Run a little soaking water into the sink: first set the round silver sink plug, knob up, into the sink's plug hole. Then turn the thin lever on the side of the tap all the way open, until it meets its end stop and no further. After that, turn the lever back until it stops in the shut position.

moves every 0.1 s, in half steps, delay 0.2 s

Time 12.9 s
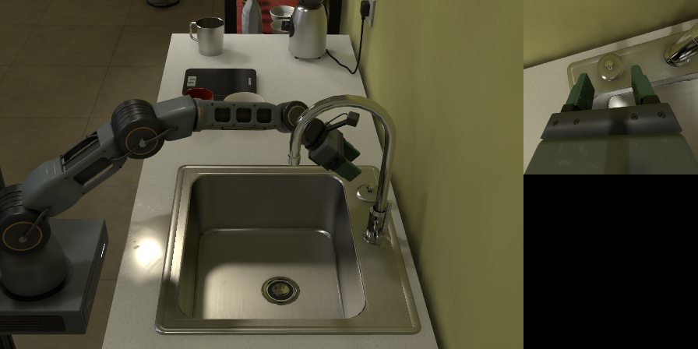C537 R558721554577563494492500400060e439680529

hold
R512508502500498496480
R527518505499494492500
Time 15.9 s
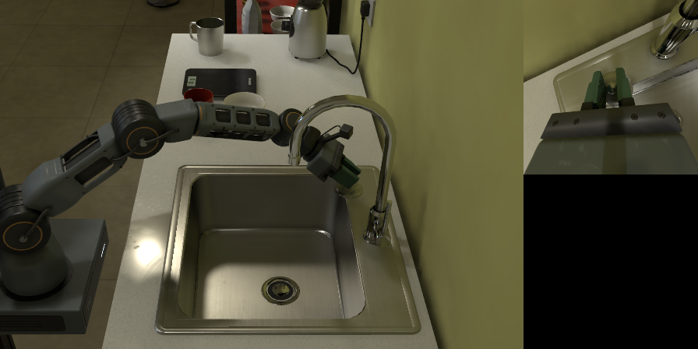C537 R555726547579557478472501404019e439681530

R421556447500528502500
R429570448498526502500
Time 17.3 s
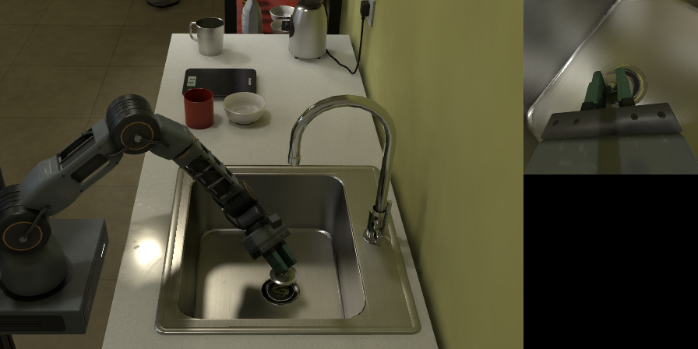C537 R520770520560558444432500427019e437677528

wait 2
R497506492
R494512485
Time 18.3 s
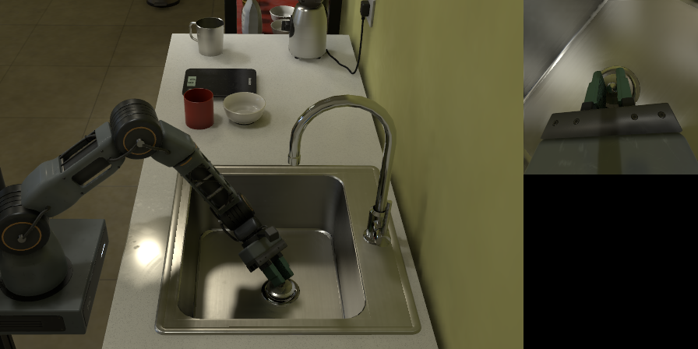C537 R518776515560558444432500427019e439679527

hold
hold
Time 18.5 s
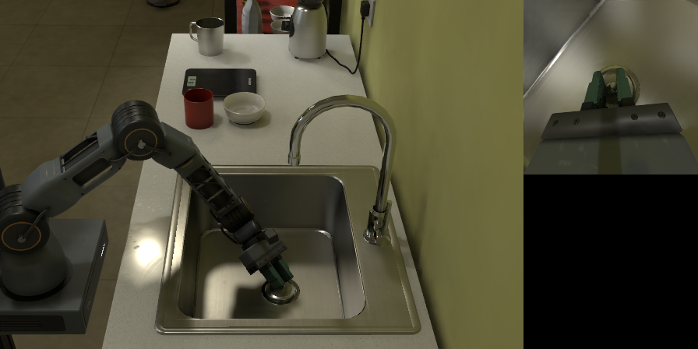C537 R518777514560557444432500427019e439680527

R500508500500500500521
hold
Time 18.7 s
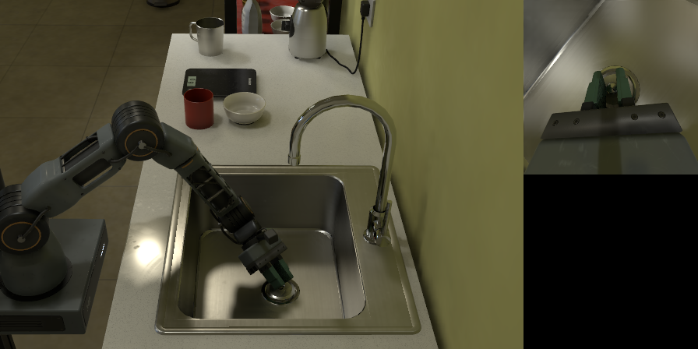C537 R518777514560557443431500427019e439680527

hold
R500508500500498502500
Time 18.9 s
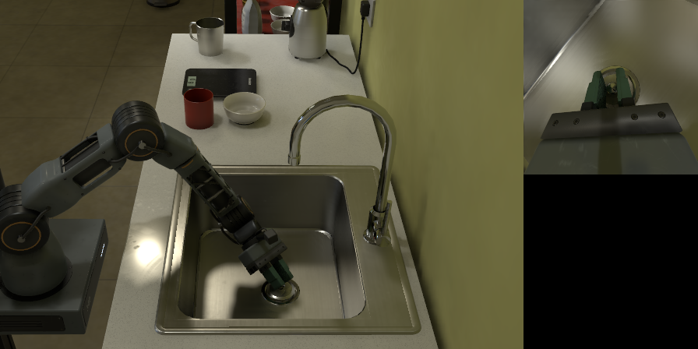C537 R518777514560557443431500428019e439680527

hold
hold
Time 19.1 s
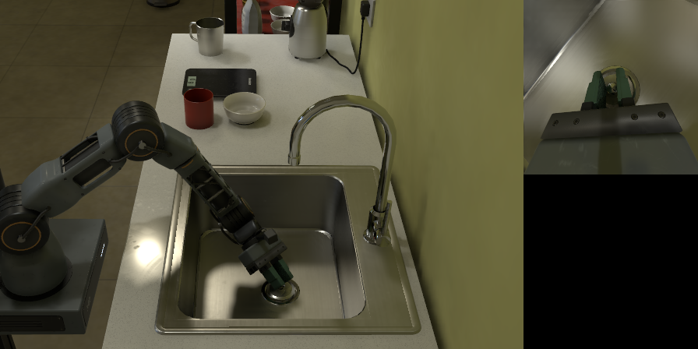C537 R518777514560557443431500428020e439680527

hold
hold
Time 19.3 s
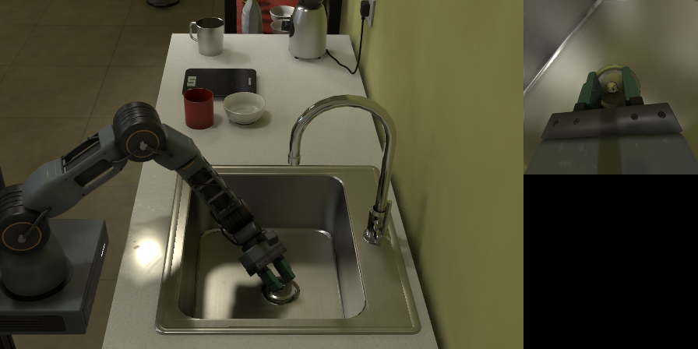C537 R518778514560557444432500427038e440681527

R500494500500498500500
R500486502502494502500
R504472501502486502500
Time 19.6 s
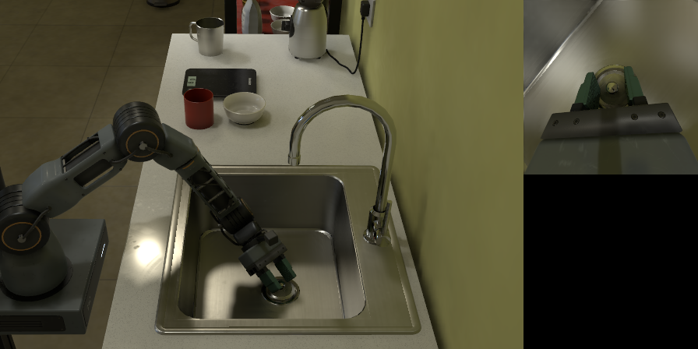C537 R518778514560557444432500427040e440681527

R510456499502478504500
R519440494504472503500
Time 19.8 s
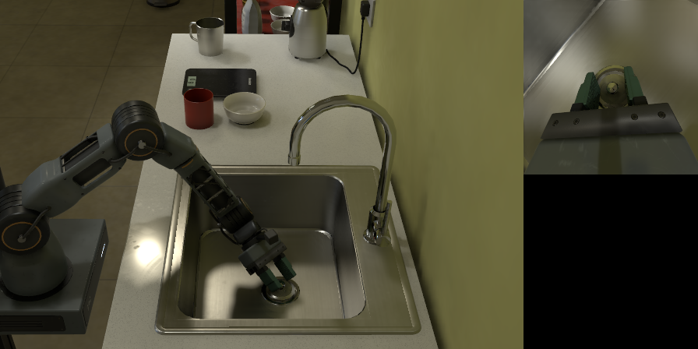C537 R518777515561558445433500426040e439679526

R532428484506468501500
R541424477504466501500
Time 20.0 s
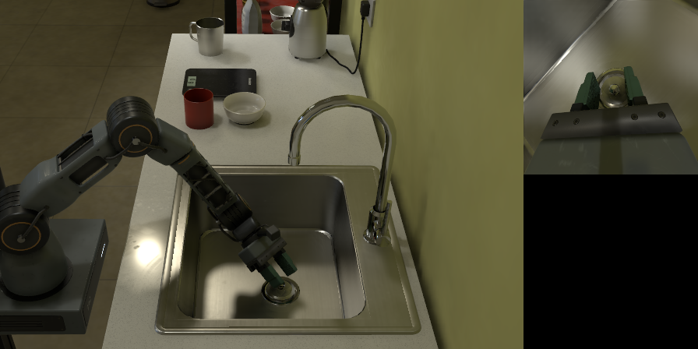C537 R519772515564559451439500420040e436675524

R549422472504466500500
R553422471504466498500
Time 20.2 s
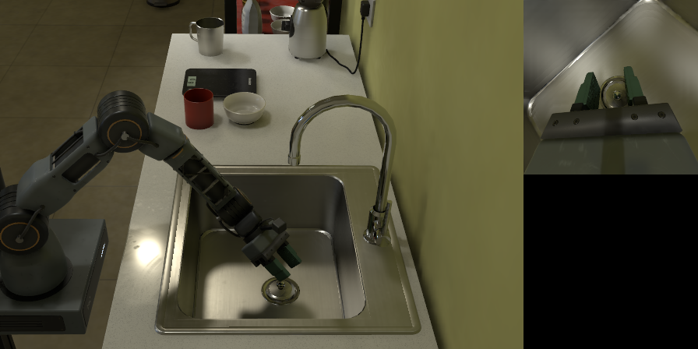C537 R522764513569560460449501414040e433670520

R555422469503464496500
R554422467503464496500
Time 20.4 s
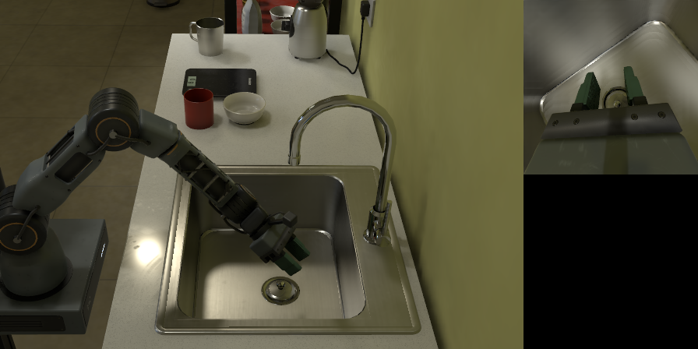C537 R527755510574561470461502408040e430666515

R554424467503466496500
R553426471503468496500
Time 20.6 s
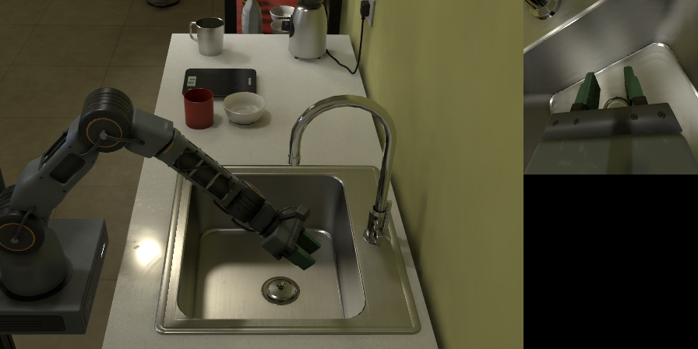C537 R534747507578560481474504403040e428664511

R551430474503468494500
R550432478503466492500
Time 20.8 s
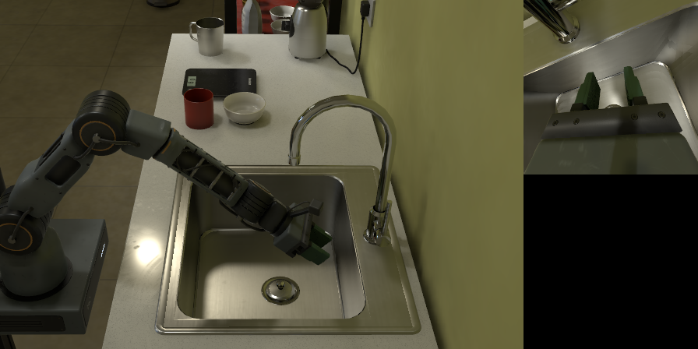C537 R539739503580559493487505401040e427663507

R552432483503466492500
R549438490503466492500
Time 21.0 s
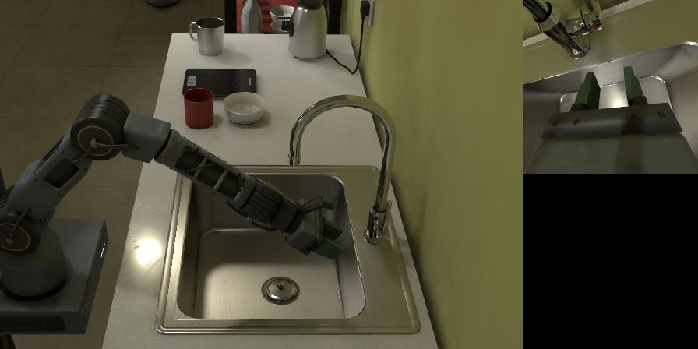C537 R545731500582558503499506400040e428664504

R546446498503466492500
R549454506503470492500
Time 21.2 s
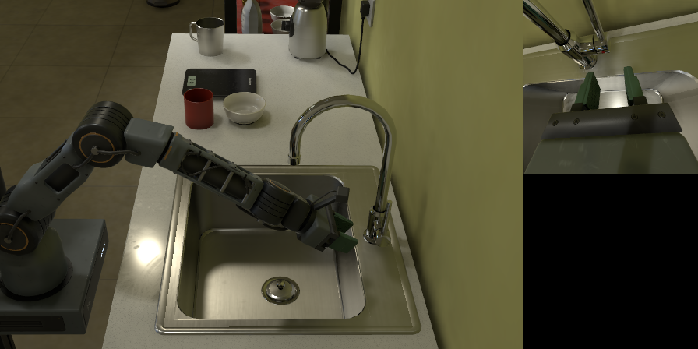C537 R550724498582555514512507401040e430666500

R556464515501480494500
R555474521500490496500
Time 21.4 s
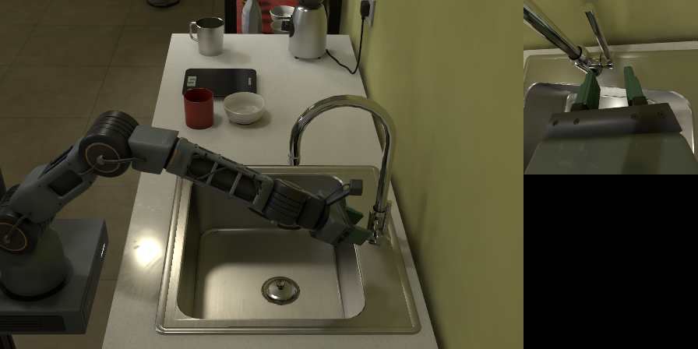C537 R555718498581553526526507404040e433670498

R547480520
R534484512502498498500
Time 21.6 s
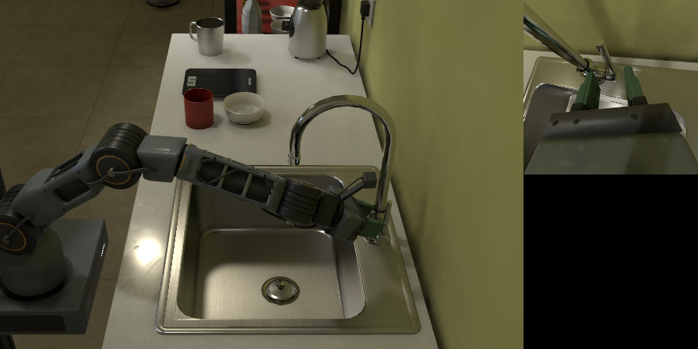C537 R562714499580551533534507406040e438676497

R519492506
R506496503
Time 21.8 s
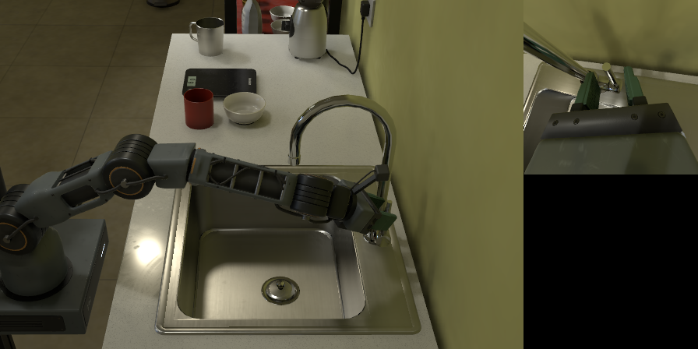C537 R567712501579551534535507407040e443682497

R502496502
hold
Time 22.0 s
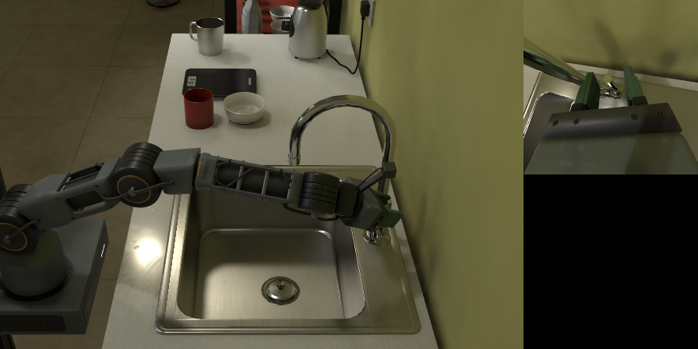C537 R569711502579550535536507407040e445686497

hold
hold
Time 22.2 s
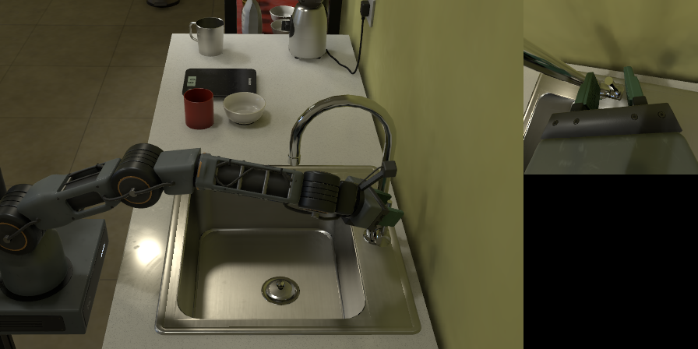C537 R569710502580550534536507407040e445686497

R500500500500500500460
hold
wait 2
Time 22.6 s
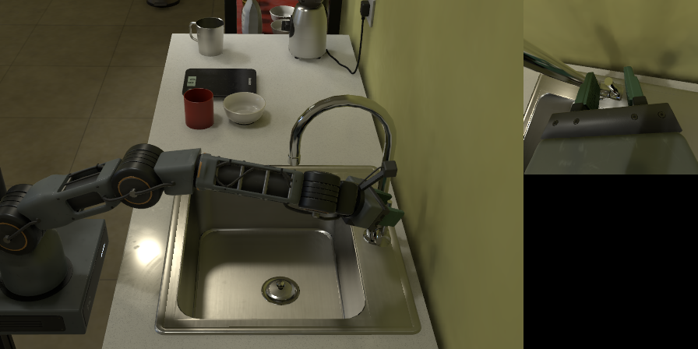C537 R569710502580550534536507407040e445686497

hold
hold
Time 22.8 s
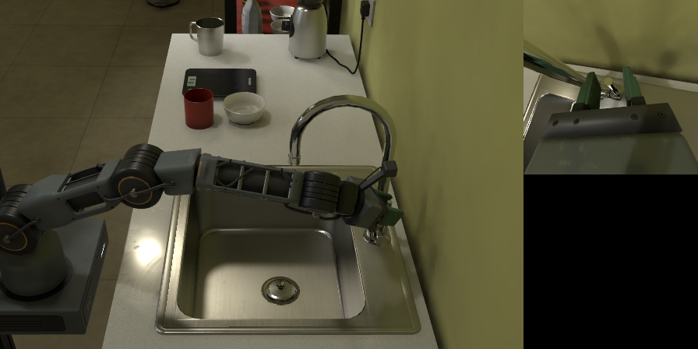C537 R569710502580550534536507407032e445686497

hold
hold
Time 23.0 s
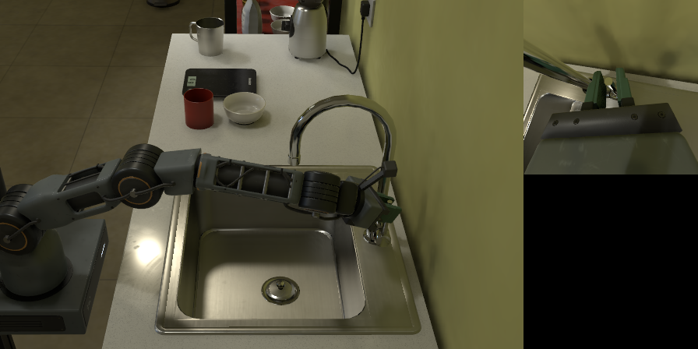C537 R569710502580550534536507407014e445686497

R496500502501500496500
R488498503502500484500
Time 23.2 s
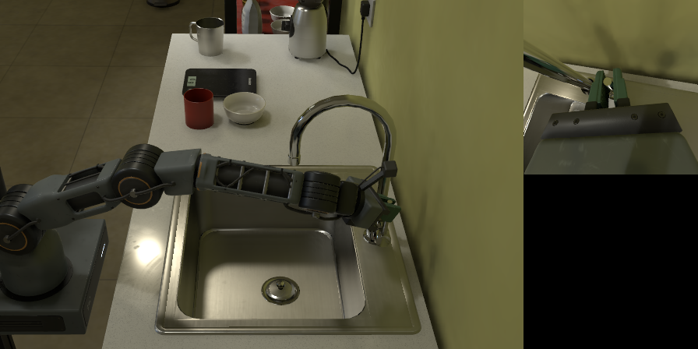C537 R569710502580550534536506407011e445686497

R478498503503500473500
R474500503503500471500
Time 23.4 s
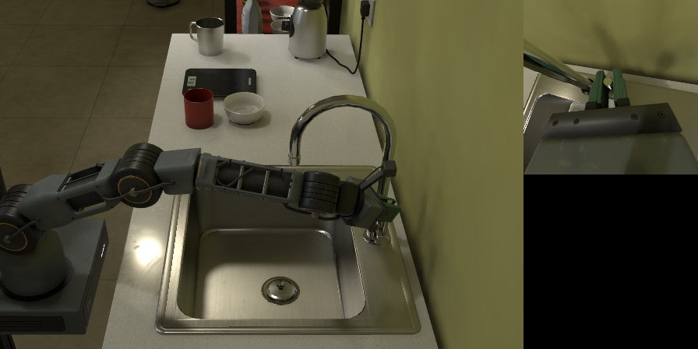C537 R569710502581549534536506407011e445685497

R470502502500500470500
R470506502500500470500
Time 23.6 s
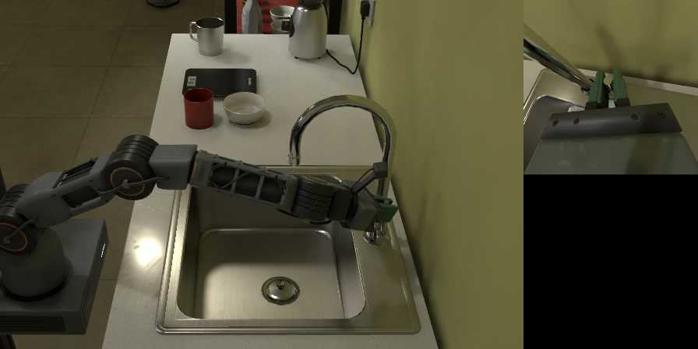C537 R568710502585539534536503407011e441680497

R470508502499498472500
R470510502499498472500
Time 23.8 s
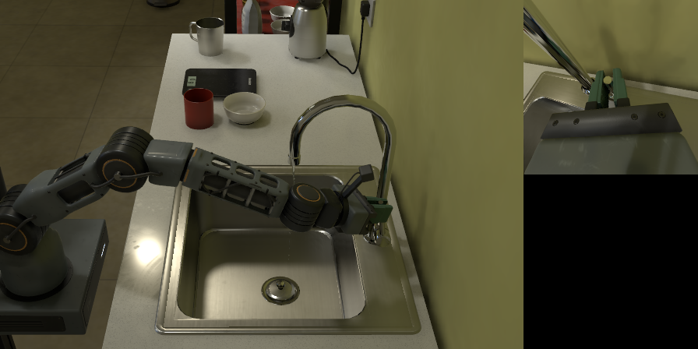C537 R565710502590528534536499407011e438676497

R470512502498500470500
R472512501500500470500
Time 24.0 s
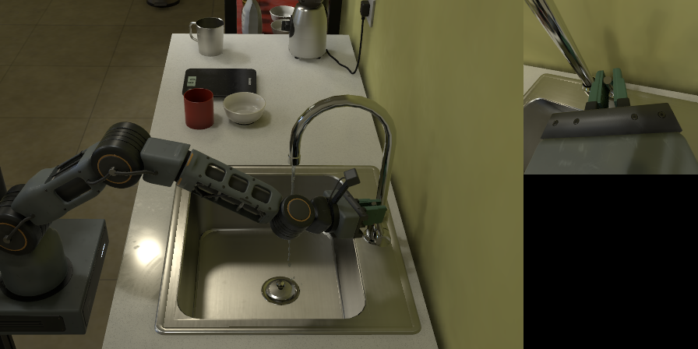C537 R563710502592517534536494407011e437674497

R474512503499500472500
R478512503499498476500
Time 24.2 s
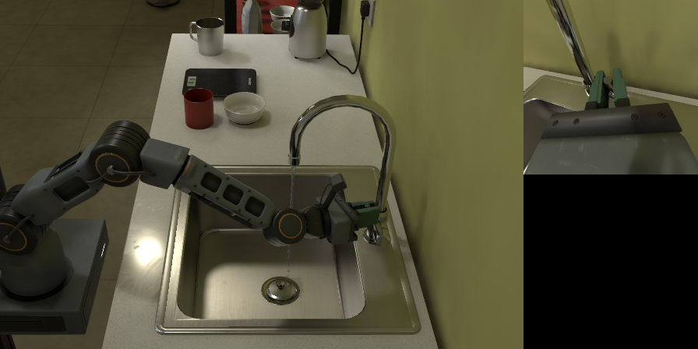C537 R560711502594505534534490407011e436673497

R480512502500498482500
R484512502499500492500
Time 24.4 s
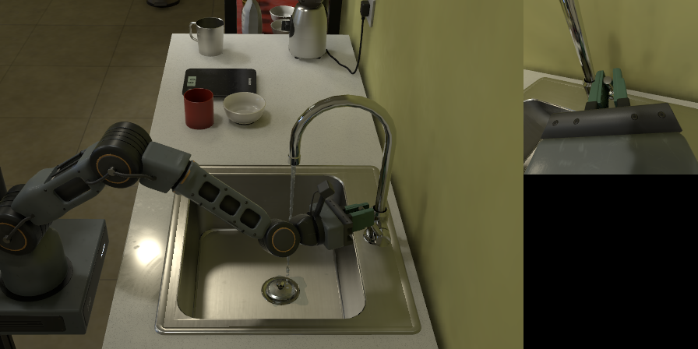C537 R558712502594493534533486406011e437674497

R488512501
R488510501
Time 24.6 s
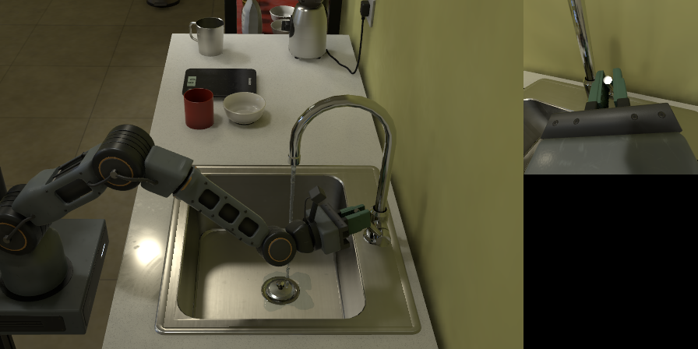C537 R556713502593486534532483407011e438675497

hold
hold
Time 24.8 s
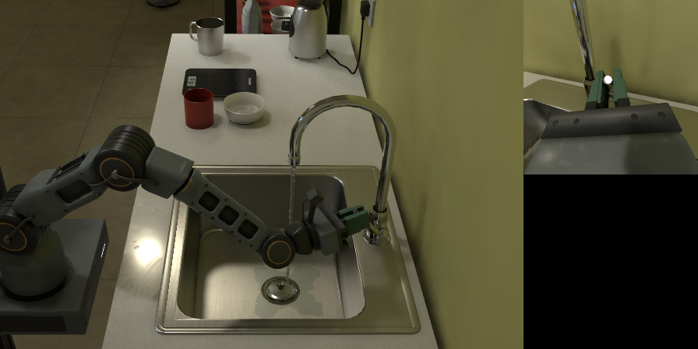C537 R556713502593485534531483406011e438675497

hold
hold
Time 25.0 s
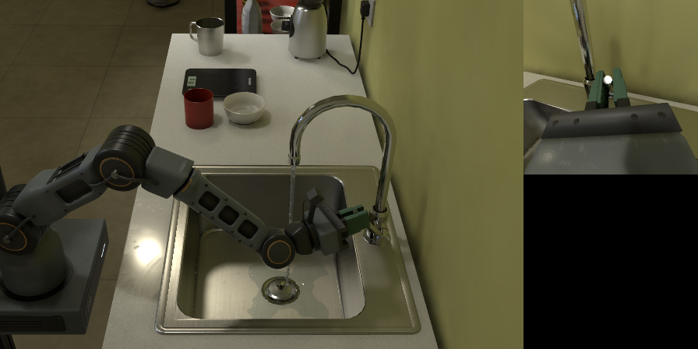C537 R556713502593485534531483406011e438675497

hold
hold
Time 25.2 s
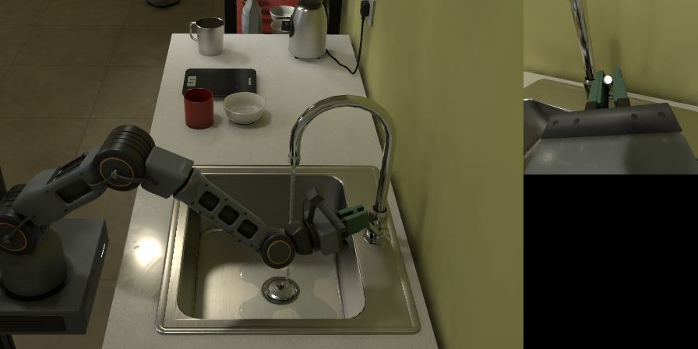C537 R556713502593485534531483406011e438675497

hold
hold
